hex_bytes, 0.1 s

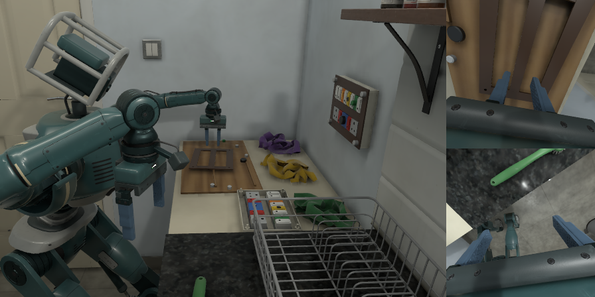R -142 368 595, 0 100 0, -28 0 -96, 110. L -35 540 1475, -1 100 0, -100 -1 2, 37. Base. Camera 617, 1 36 93, 100 -2 0

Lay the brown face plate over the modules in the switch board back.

80080080080080080000080080680D80080780AA96800800800
